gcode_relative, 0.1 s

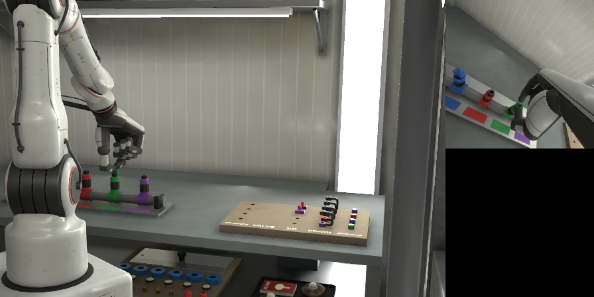R 444 338 101, 0 0 -100, 90 44 0, 8, tips 25 46 155, 26 86 157, 10 63 93, -14 59 82, -31 58 74. Base. Camera -445 -993 472, 69 70 -19, 71 -70 1

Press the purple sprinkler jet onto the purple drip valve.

G91 G1 X0.0 Y0.0 Z0.0 A0.0 B0.0 C0.0 S9.3
M100 (middle) -0.5 -0.1 2.8
M100 (ring) 0.1 0.3 1.8
M100 (little) 0.1 -0.5 2.1
